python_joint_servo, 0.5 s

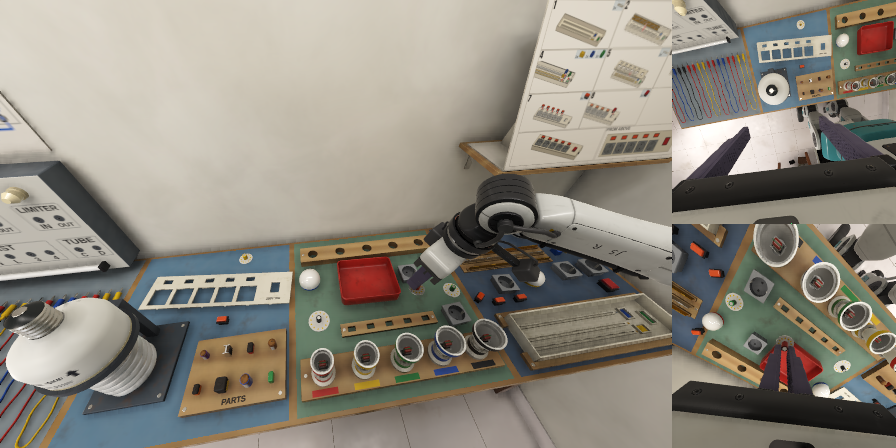R joints 65 60 -68 126 -107 85 30, 416 -213 117, 21 13 -97, -53 85 0, 11. L joints 10 124 31 107 -41 112 -146, 268 350 450, 0 0 -100, 0 -100 0, 128. Torso joints 375. Base. Head -6 43. Camera 152 -8 549, 73 -7 -68, -10 -99 0
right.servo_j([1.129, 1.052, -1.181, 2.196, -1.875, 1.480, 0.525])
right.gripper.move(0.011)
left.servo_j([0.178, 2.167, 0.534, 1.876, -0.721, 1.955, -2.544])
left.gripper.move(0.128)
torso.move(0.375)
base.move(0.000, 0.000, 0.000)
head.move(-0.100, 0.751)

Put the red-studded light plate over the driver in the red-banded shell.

right.servo_j([1.322, 0.606, -1.280, 2.202, -1.734, 1.755, 0.977])
right.gripper.move(0.000)
left.servo_j([0.179, 2.163, 0.532, 1.879, -0.723, 1.954, -2.543])
torso.move(0.376)
